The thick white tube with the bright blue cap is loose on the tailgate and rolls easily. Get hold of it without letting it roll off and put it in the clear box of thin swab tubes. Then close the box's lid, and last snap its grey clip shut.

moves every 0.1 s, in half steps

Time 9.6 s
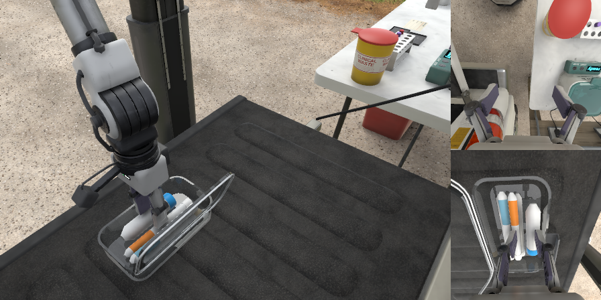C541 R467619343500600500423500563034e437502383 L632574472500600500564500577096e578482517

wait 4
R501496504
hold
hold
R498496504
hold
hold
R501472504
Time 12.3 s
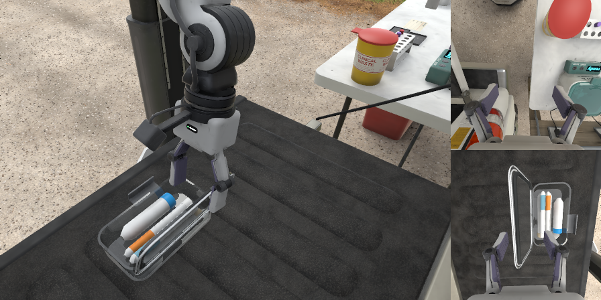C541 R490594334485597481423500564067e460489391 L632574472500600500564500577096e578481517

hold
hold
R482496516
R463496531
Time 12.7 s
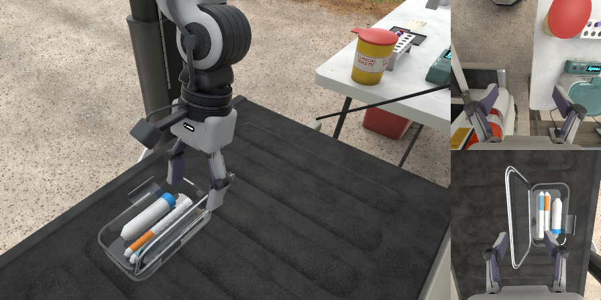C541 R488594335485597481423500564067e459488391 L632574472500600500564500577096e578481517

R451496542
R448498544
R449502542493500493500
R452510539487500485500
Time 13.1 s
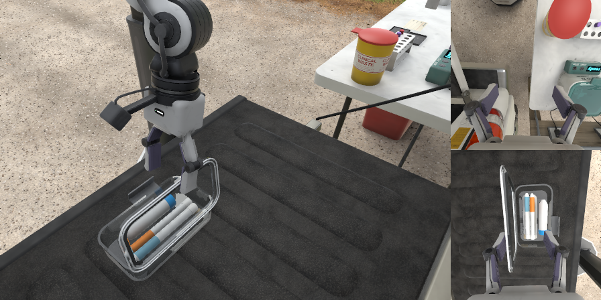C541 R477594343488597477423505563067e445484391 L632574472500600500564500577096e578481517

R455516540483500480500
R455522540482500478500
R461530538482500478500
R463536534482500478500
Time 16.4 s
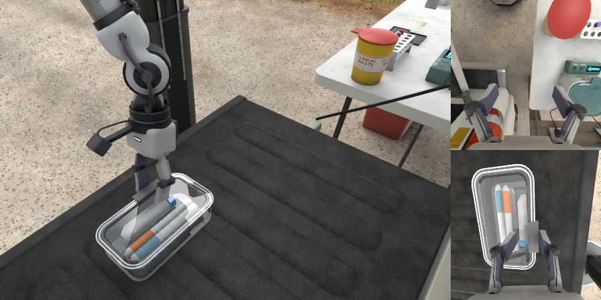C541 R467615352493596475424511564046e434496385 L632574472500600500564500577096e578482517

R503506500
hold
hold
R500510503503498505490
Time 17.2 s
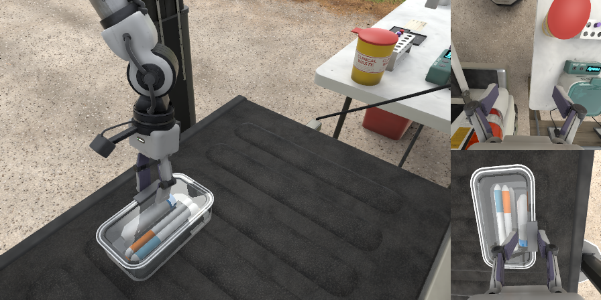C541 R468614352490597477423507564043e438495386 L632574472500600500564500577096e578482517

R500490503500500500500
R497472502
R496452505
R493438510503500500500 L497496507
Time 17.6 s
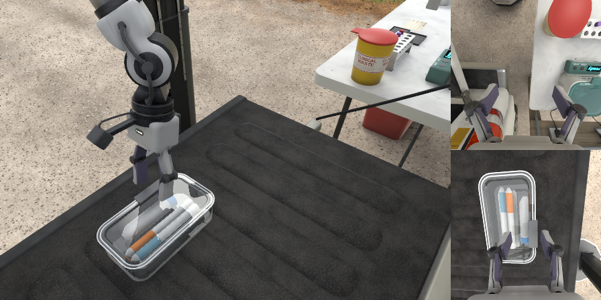C541 R468609351490597477423507564056e434492387 L632574472500600500564500577096e578482517

R489430513508500497516
R483422517515502494500
R478414521520502490522
R476412525525502490500
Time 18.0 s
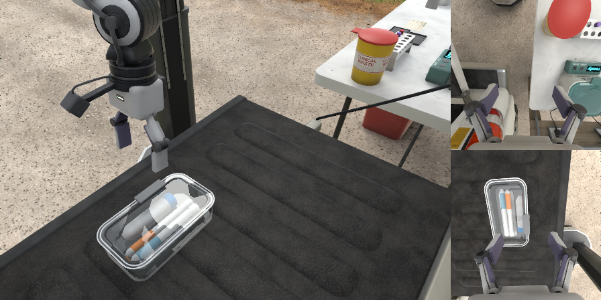C541 R464592354495599487424504565088e416488390 L632574472500600500564500577096e578482517

R477414526525500490514
R482432523519500492500
R487452517514500495500 L500500503
R493476510
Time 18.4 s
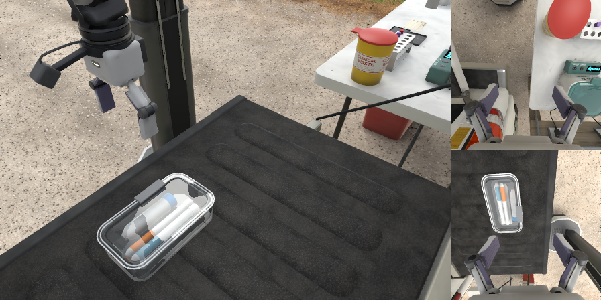C541 R461580358500600499424501565096e401491395 L632574472500600500564500577096e578482517

hold
hold
hold
hold
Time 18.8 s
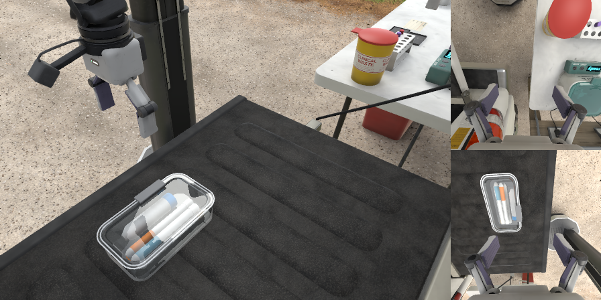C541 R461580358500600500424500565096e400490395 L632574472500600500564500577096e578482517

hold
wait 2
R498498504
hold
hold
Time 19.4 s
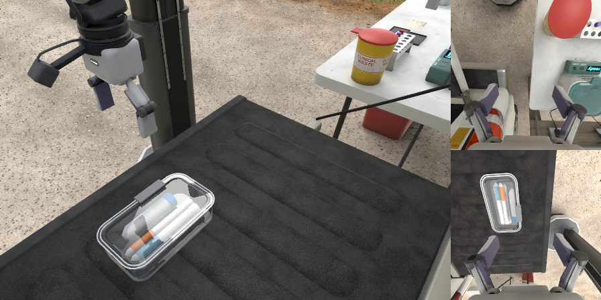C541 R461580358500600500424500565096e400491395 L632574472500600500564500577096e578482517

hold
hold
hold
hold
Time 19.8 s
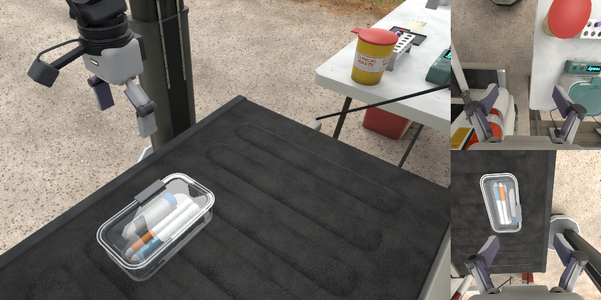C541 R461580358500600500424500565096e400491395 L632574472500600500564500577096e578482517

hold
hold
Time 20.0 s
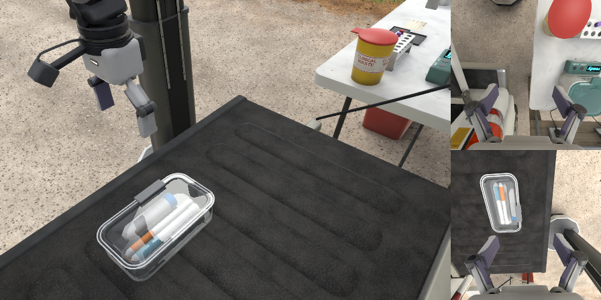C541 R461580358500600500424500565096e400491395 L632574472500600500564500577096e578482517

hold
hold
hold
hold
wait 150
done
